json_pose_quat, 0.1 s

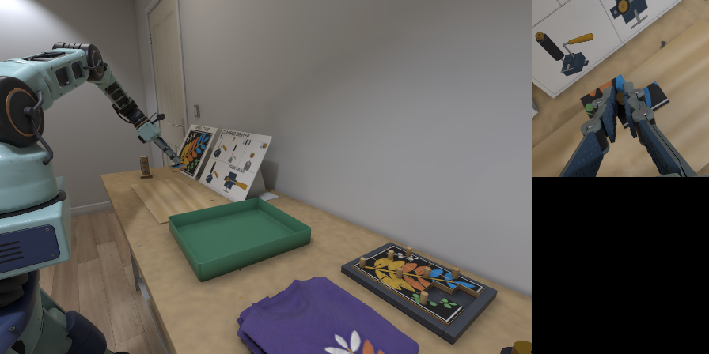R 467 540 159, 55 -26 -79, -42 -91 1, 11. Base. Camera 137 -572 385, 57 78 -27, 81 -59 0
{"arm": {"position": [0.467, 0.540, 0.159], "rotation": [0.073, 0.925, -0.200, 0.315], "gripper": 0.011}, "base": [0.000, 0.000, 0.000]}

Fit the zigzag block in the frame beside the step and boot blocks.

{"arm": {"position": [0.467, 0.540, 0.160], "gripper": 0.000}, "base": [0.000, -0.027, 0.001]}
